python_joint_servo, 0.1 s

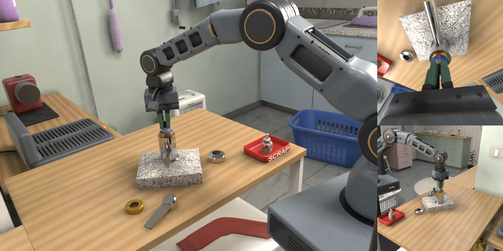R joints -27 47 67 0 66 51, 572 263 161, 0 0 -100, 40 92 0, 8. Torso joints 478. Camera -257 552 546, 83 -37 -42, -44 -90 -8
arm.servo_j([-0.476, 0.815, 1.166, -0.005, 1.159, 0.890])
arm.gripper.move(0.008)
torso.move(0.478)

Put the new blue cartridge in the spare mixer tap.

arm.servo_j([-0.476, 0.817, 1.169, -0.005, 1.154, 0.890])
arm.gripper.move(0.032)
